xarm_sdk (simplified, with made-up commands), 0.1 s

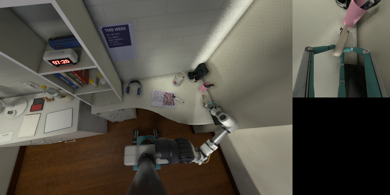R 423 -653 45, 68 -10 -73, -17 -99 -2, 23, tips 0 -28 199, 9 9 196, -9 9 196. Base. Camera 128 -13 1015, 38 -1 -93, -4 -100 -1
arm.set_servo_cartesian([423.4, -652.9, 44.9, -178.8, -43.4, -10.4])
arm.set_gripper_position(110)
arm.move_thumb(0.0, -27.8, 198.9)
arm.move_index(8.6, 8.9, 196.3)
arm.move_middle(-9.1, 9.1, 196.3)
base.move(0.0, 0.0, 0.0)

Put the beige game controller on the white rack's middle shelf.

arm.set_servo_cartesian([421.2, -653.1, 84.2, -178.5, -45.9, -10.6])
arm.set_gripper_position(36)
arm.move_thumb(0.0, 9.2, 186.4)
arm.move_index(1.9, -18.0, 188.3)
arm.move_middle(-1.5, -16.9, 188.3)
